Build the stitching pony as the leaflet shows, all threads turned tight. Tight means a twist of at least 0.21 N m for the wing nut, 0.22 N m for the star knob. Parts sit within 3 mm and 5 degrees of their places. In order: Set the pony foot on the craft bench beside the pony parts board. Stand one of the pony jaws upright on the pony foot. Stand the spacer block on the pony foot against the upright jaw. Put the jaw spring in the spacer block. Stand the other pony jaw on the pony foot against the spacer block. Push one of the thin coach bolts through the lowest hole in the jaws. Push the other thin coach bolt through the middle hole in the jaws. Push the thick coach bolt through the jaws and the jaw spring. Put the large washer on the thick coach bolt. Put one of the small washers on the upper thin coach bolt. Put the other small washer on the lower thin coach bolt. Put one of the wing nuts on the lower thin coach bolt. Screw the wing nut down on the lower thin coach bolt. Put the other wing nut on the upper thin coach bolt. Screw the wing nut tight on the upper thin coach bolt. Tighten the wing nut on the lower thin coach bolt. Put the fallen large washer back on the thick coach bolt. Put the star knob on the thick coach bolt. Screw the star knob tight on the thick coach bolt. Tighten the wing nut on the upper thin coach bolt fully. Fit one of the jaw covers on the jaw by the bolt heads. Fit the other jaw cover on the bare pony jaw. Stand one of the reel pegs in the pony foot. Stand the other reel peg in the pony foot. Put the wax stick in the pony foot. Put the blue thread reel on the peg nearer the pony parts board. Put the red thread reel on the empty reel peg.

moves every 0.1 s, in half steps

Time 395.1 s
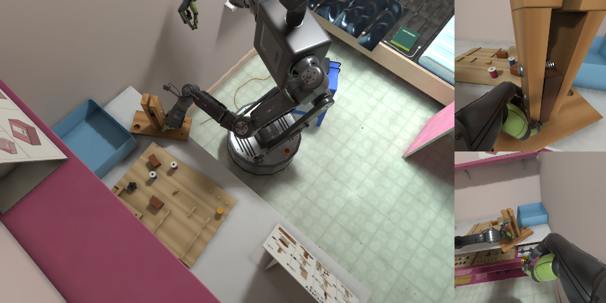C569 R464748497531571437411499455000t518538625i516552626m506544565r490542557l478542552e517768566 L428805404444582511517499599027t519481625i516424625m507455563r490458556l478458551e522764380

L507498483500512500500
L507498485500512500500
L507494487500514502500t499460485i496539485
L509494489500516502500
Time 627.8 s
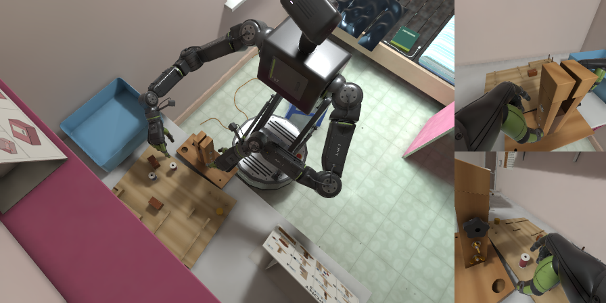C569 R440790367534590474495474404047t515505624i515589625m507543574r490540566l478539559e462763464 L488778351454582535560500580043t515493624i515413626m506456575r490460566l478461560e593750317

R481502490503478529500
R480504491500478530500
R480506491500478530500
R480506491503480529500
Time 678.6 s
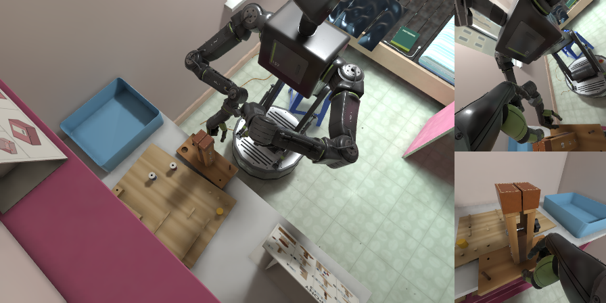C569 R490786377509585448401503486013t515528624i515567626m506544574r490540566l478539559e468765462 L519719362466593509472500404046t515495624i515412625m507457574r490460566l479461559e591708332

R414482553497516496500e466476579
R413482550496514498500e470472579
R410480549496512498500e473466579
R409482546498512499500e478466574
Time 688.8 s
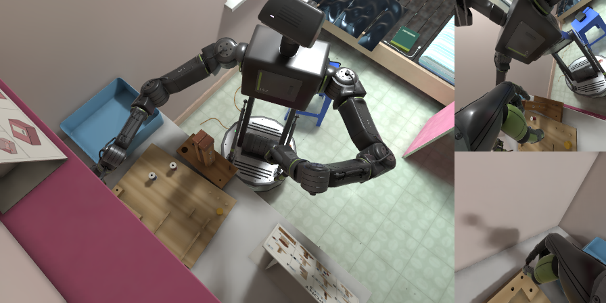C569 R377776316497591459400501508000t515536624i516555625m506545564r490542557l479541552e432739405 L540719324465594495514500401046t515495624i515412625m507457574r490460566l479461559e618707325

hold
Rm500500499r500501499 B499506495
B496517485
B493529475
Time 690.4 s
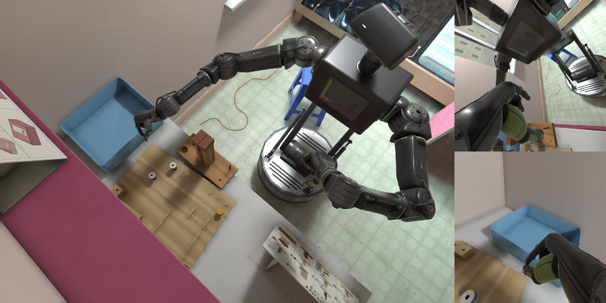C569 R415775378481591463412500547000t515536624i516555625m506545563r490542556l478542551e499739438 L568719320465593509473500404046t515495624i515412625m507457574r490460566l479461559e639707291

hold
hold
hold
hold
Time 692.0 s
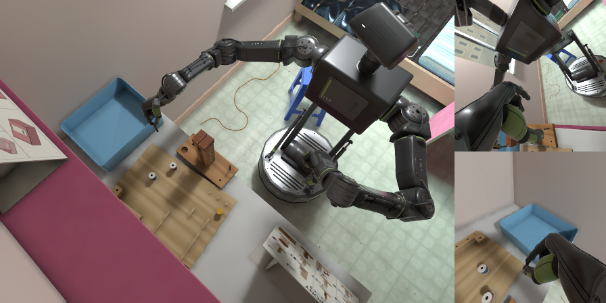C569 R430758382497589455406513532000t515536624i516555625m506545563r490542556l478542551e501735452 L567719321466594509473500404046t515495624i515412625m507457574r490460566l479461559e639707291

R590452502494484490500
R594458499498484492500
R599466498498486492500e507482538
R599472498497488494500t502507498
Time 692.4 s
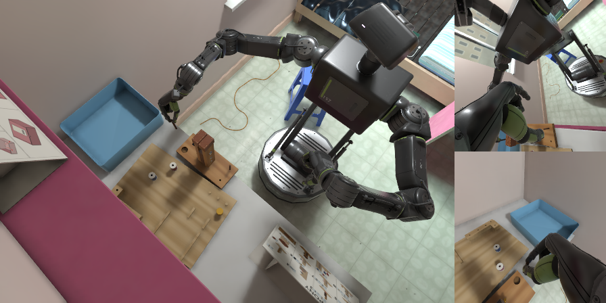C569 R450750381506588453404519522000t515536624i516555625m506545563r490542556l478542551e503732462 L567719321466594509473500404046t515495624i515412625m507457574r490460566l479461559e639707291

R601478499498490495500
R603484495500490496500
R603488495499490497500
R603494495500492500500
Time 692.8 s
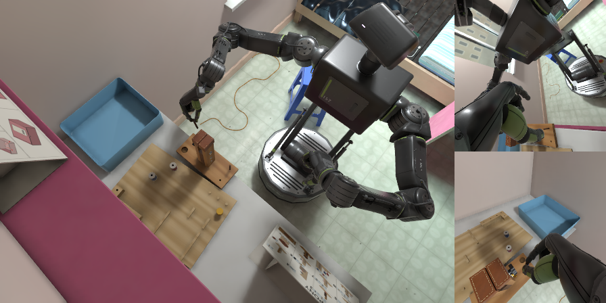C569 R472748380511588453403520515000t516536624i516555625m506545563r490542556l478542551e505730468 L567719321466594509473500404046t515495624i515412625m507457574r490460566l479461559e639707291

R606500494502494501500
R605504492502494501500
R602512485502494501500
R598524479501496503500
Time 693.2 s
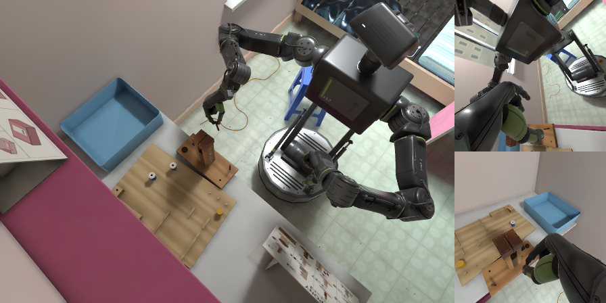C569 R494750378511588455402518512000t516536624i516555625m506545563r490542556l478542551e505731468 L567719321466594509473500404046t515495624i515412625m507457574r490460566l479461559e639707291

R589538467502498505500
R573550456502498508500
R550560443504500509500e492544420
R528566433504500509500
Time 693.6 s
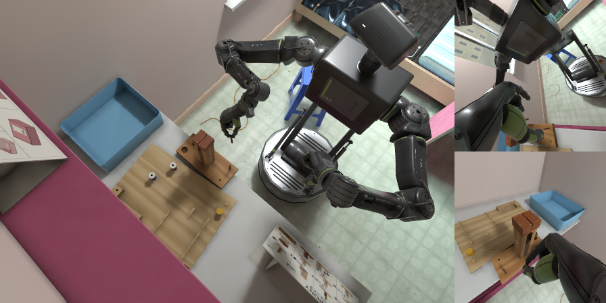C569 R507762368506590457401512512000t516536624i516555625m506545563r490542556l478542551e502739454 L567719321466594509473500404046t515495624i515412625m507457574r490460566l479461559e639707291

R507568429502500508500
R493568430502502508500
R481566430501502507500
R472564430501502507500
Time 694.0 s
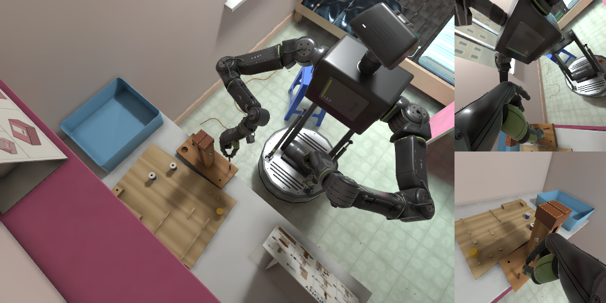C569 R504777352501591459401506513000t516536624i516555625m506545563r490542556l478542551e504748440 L567719321466594509473500404046t515495624i515412625m507457574r490460566l479461559e639707291

R467560432501502507500e511524451
R465558435501502507500e511518451
R470546447
R478534461500500504500
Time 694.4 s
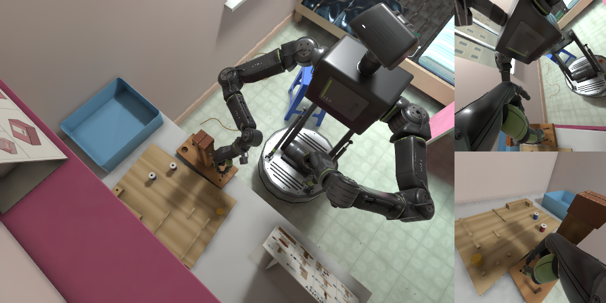C569 R497789339497591459401502514000t516536624i516555625m506545563r490542556l478542551e506753430 L567719321466594509473500404046t515495624i515412625m507457574r490460566l479461559e639707291

R488516480
hold
hold
hold
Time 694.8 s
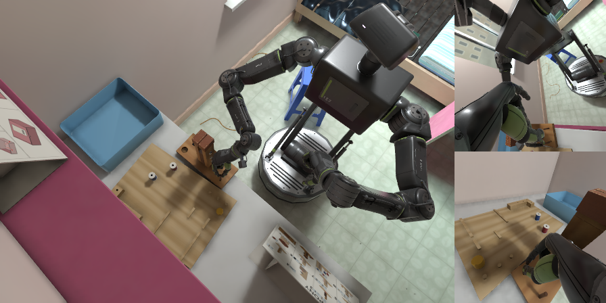C569 R496790337496591459401501513000t516536624i516555625m506545563r490542556l478542551e507754428 L568719321466593509473499404046t515495624i515412625m507457574r490460566l479461559e639707291

hold
hold
R499498502500502500500
R499500502
hold
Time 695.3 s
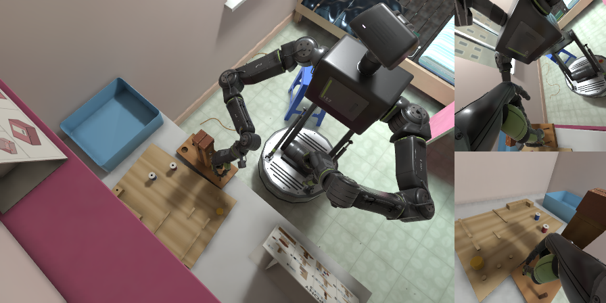C569 R495791338495591459401501514000t516536624i516555625m506545563r490542556l478542551e507754428 L567719321466594509473500404046t515495624i515412625m507457574r490460566l479461559e639707291

hold
hold
R502502501503500499500
R502506501505498496500
R502508501505498496500
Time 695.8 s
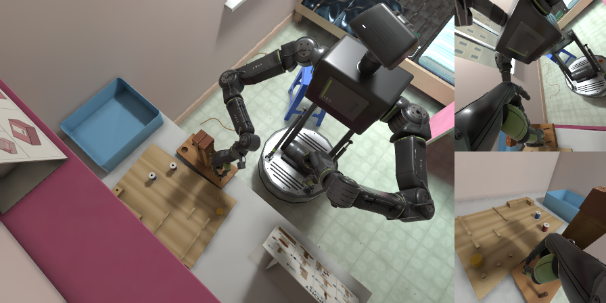C569 R496792338497592461401503514000t516536624i516555625m506545563r490542556l478542551e507754428 L567719321466594509473500404046t515495624i515412625m507457574r490460566l479461559e639707291

R501506503503500499500t500507498
hold
R502500501
hold
hold
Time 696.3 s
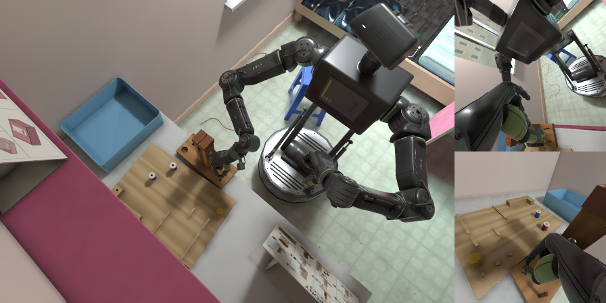C569 R496793338497593462401503514000t515536624i516555625m506545563r490542556l478542551e508754427 L567719321466594509473500404046t515495624i515412625m507457574r490460566l479461559e639707291

R502502501
R501508503502500501500
R501510503
R502508501
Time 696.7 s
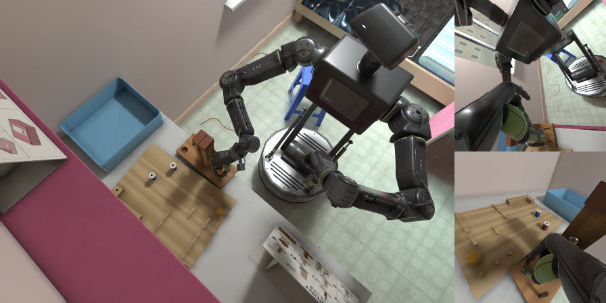C569 R496795338497593463401502514000t515536624i516555625m506545563r490542556l478542551e508755427 L567719321466594509473500404046t515495624i515412625m507457574r490460566l479461559e639707291

R502512501
R502518501
R502514501t500504499i500497499
R502508501t499498501i499505502m500499508r500498507l501498506
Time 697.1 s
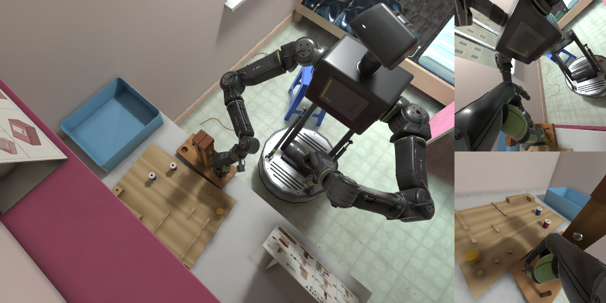C569 R496798338497593463401503514000t516539623i517551624m506545563r490542556l478542551e509756427 L567719321466594509473500404046t515495624i515412625m507457574r490460566l479461559e639707291

R501504503
Rm500499507
hold
Rm500500502r500500502l500500502
Ri500501500m500500502
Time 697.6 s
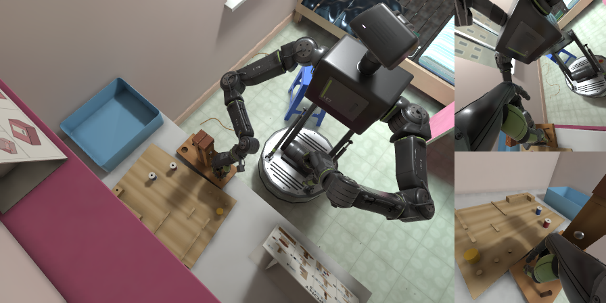C569 R496799338497593463401502514000t515537624i516556626m506544572r490540564l479540558e509757428 L567719321466594509473500404046t515495624i515412625m507457574r490460566l479461559e639707291

Rt500495501i499508501m500500502
Rt500481503i499520503m500500502r500500501
Rt500465502i497538500
Rt501461499i499538497r500500501
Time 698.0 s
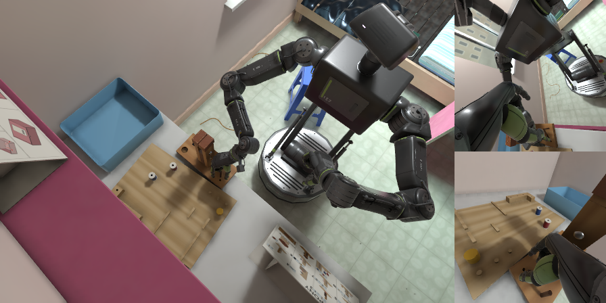C569 R495799338497593463401502514036t515513627i514584628m506544574r490540565l479540559e509757428 L567719321466594509473500404046t515495624i515412625m507457574r490460566l479461559e639707291

Rt501471497i500526496l500499501
Rt501481496i502515497
Rt500491497
hold
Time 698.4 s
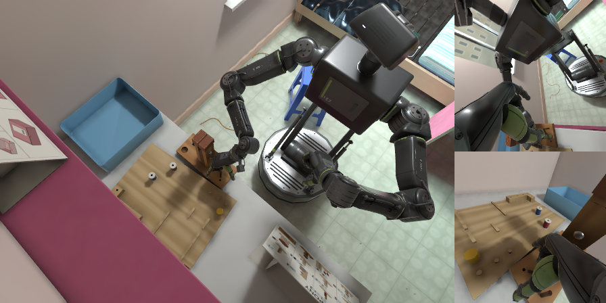C569 R495799338497593463401502514070t516489623i515604624m506544574r490540566l479539560e509757428 L567719321466594509473500404046t515495624i515412625m507457574r490460566l479461559e639707291

Rt500508501i500495501
R504500502507498499500t500515500i500488501
R505500503513496501500t500517496i500488500
R505500503516496500500t500513491i500492499
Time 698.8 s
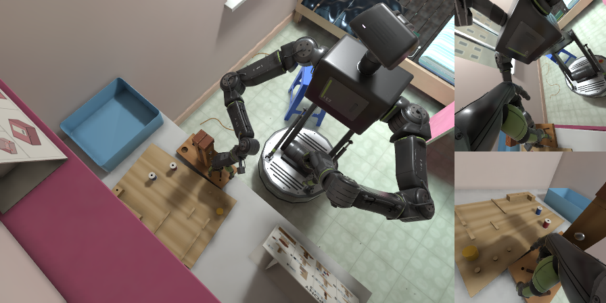C569 R496799339498595469401502512047t516505622i516591626m506544574r490540566l479539560e509756426 L567719321466594509473500404046t515495624i515412625m507457574r490460566l479461559e639707291

R505502503516496500500t500513484i499491489
R503502504516494500500t500511486i500488482
R504502505516494500500t501512491i501490484
R503504506516496500500t501511497i502491492e498488483
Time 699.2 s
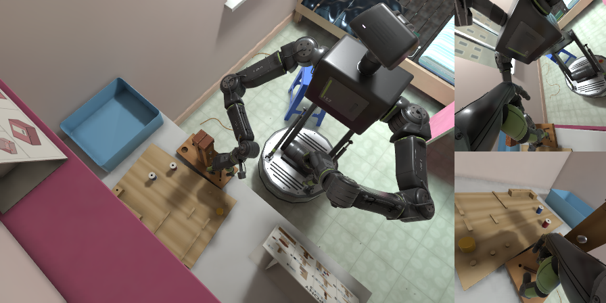C569 R497800340499598481400501508027t516519607i516578608m506544574r490540566l479539560e509755423 L567719321466594509473500404046t515495624i515412625m507457574r490460566l479461559e639707291

R502508505514496499500t501512499i501490498
R500510504514496499500i502488500
R501512507514494499500t500498500i500498499
R501510507513494501500t500503498i501494497m500500498r500500498l500501498
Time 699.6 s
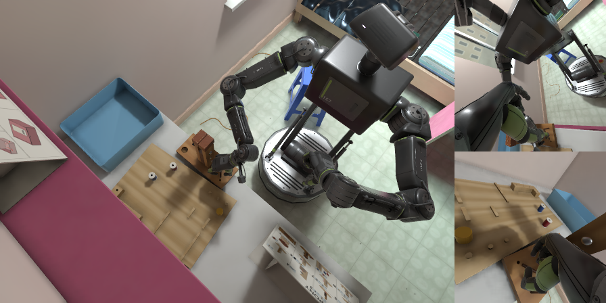C569 R496803341501600491400501505015t517527606i517568608m506544574r490540566l479539560e509753420 L567719321466594509473500404046t515495624i515412625m507457574r490460566l479461559e639707291

R499510506513496501500t500498500i500496500m500500501r500500501l500501500
R500510504513496501500t500501500i500496501m500500501r500500501
R502510505512496500500t501502501r500500501
R502506505507498499500t501507498i501494497m500500499r500500499l501500499
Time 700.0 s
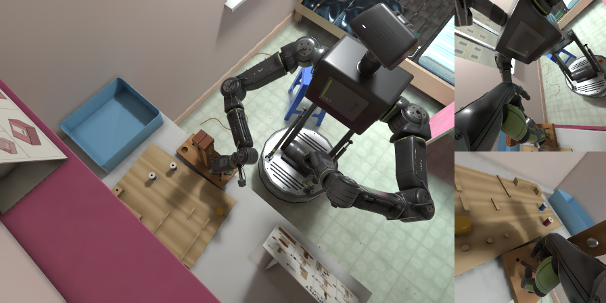C569 R496806343501600500400501502010t517529606i518564608m506544574r490540566l478540560e509753418 L567719321466594509473500404046t515495624i515412625m507457574r490460566l479461559e639707291

Rt500502500i500499500m499500500r500500499l501499500
Rt500503498i501495498m500500499l500500499
Rt500498501i500503501m500500501r500500501l500500501
R502500501
R500512500499500502500i499503501
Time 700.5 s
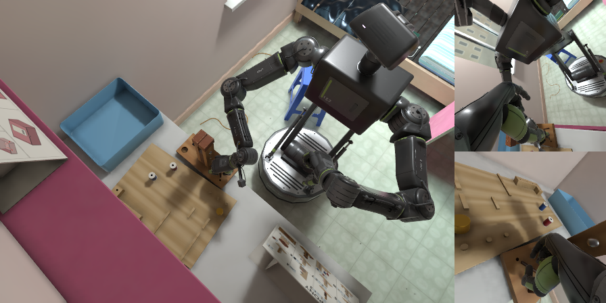C569 R496806343501600501400501502007t518531606i518563607m506543574r490540566l479539560e509753418 L568719321466593509473500404046t515495624i515412625m507457574r490460566l479461559e639707291

R500526500499502502500
R502528501
R502520501
R502510501
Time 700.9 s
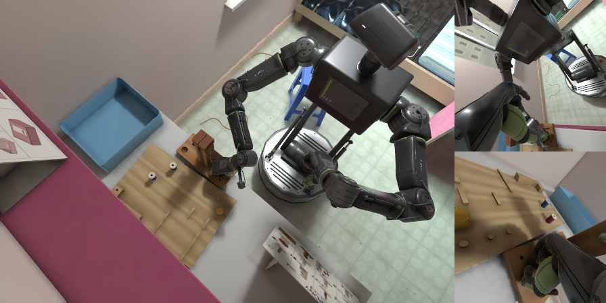C569 R496812343500600501400500503008t518530606i518564607m506543575r490540566l479539560e511756418 L567719321466594509473500404046t515495624i515412625m507457574r490460566l479461559e639707291

hold
hold
hold
Rt500505500i501496500
hold
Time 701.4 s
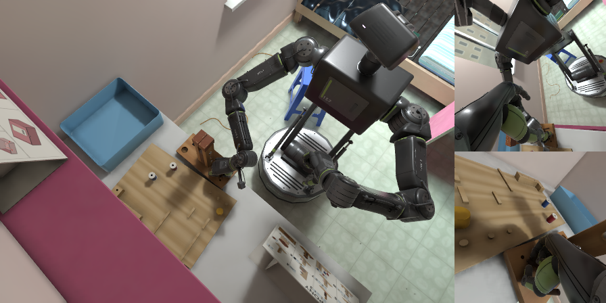C569 R496812343500600501400500503006t518532606i518562607m506543575r490540566l479539560e511756418 L568719321466594509473500404046t515495624i515412625m507457574r490460566l479461559e639707291

Ri501496500
Ri500496500
Ri500496500
Rt500497500i500496500
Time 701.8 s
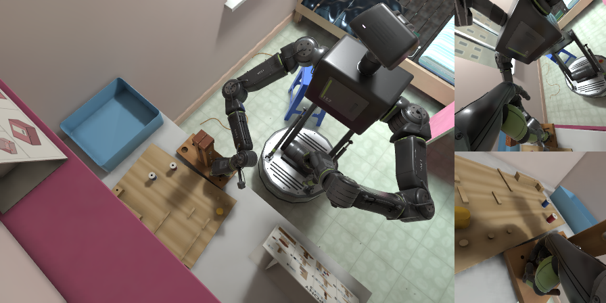C569 R496812343500600501400500503000t518535606i519557607m506543575r490540566l479539560e511756418 L568719321466593509473500404046t515495624i515412625m507457574r490460566l479461559e639707291

Rt500496500i501496500
Ri501496500
Ri501496500
Rt500502500i499500500m500500499r500500499
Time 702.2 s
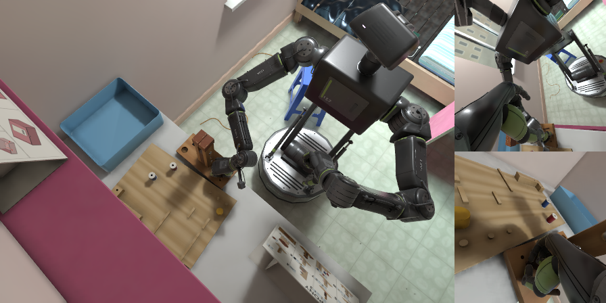C569 R496812343500600501400500503002t518532606i520553608m506543575r490540566l479539560e511756418 L567719321466594509473500404046t515495624i515412625m507457574r490460566l479461559e639707291

Rt500505499i500498499m500500497r500500497l500500498
Rt500505498i500498498
Rt500504498m500500497r500500497l501500497
Rt500504499i500497499m500500497r500500497
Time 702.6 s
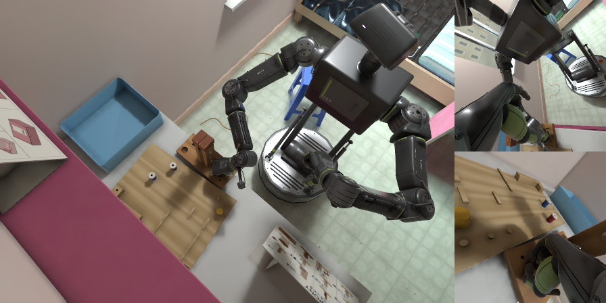C569 R496812343500600501400500503000t518535605i519553607m506544571r490540563l479539557e511756418 L567719321466593509473500404046t515495624i515412625m507457574r490460566l479461559e639707291

Rm500500497r500500497l501501498
Ri501496498m500500497r500500497l500500498
Rm500500497r500500497l500500498
R501496503
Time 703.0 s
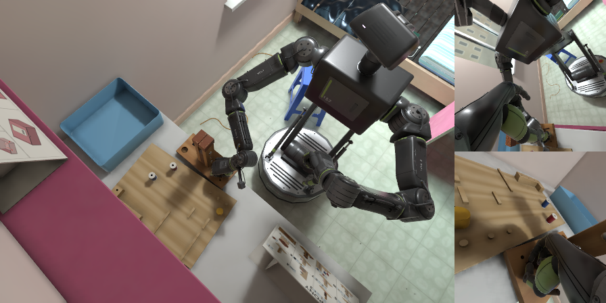C569 R496812343500600501400500503000t517535606i519553608m507544567r490540560l479540555e511756418 L568719321466593509473500404046t515495624i515412625m507457574r490460566l479461559e639707291

R502490501m500500497r500501498l500501498
R502484501
R502480501
R502476501m500501499r499501499l500501499
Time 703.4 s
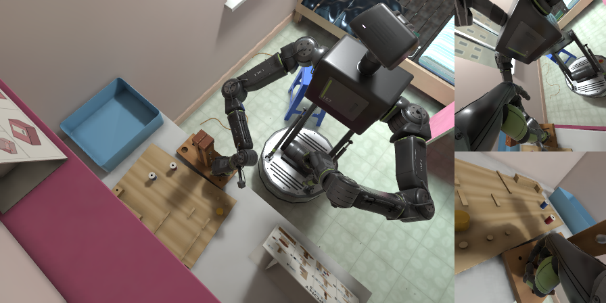C569 R496809343500600501400500503000t517535606i519553608m507544565r490541558l479541553e510755418 L567719321466594509473500404046t515495624i515412625m507457574r490460566l479461559e639707291

R502470501
R502474501
R502486501
hold
